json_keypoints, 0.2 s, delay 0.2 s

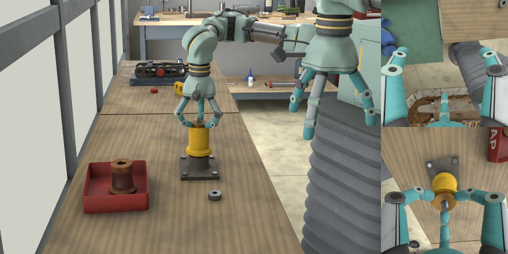R 394 -360 988, 0 0 -100, 44 -90 0, 42, tips 0 -29 132, 25 15 131, -25 14 131. L 421 152 1173, 0 0 -100, 0 -100 0, 142, tips 0 82 147, 71 -41 147, -71 -41 147. Base. Camera 1002 746 1448, -44 -83 -34, -89 46 0
{"right": {"points": [394.6, -359.8, 1108.4, 380.6, -332.1, 988.5, 407.8, -387.8, 988.4], "thumb": [0.0, -29.3, 131.6], "index": [24.8, 14.6, 131.3], "middle": [-24.9, 14.5, 131.4]}, "left": {"points": [421.4, 151.7, 1292.6, 421.2, 70.6, 1172.6, 421.1, 232.7, 1172.6], "thumb": [0.0, 82.0, 146.6], "index": [71.1, -41.0, 146.5], "middle": [-71.1, -41.0, 146.5]}, "base": [0.0, 0.0, 0.000]}

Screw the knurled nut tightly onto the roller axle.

{"right": {"points": [398.6, -344.1, 1154.3, 384.1, -315.4, 1034.3, 412.4, -373.2, 1034.3], "thumb": [0.0, -29.8, 131.6], "index": [25.4, 15.1, 131.5], "middle": [-25.6, 15.1, 131.5]}, "left": {"points": [421.2, 151.3, 1292.7, 421.1, 70.2, 1172.8, 421.0, 232.3, 1172.7]}, "base": [0.1, -0.1, 0.000]}
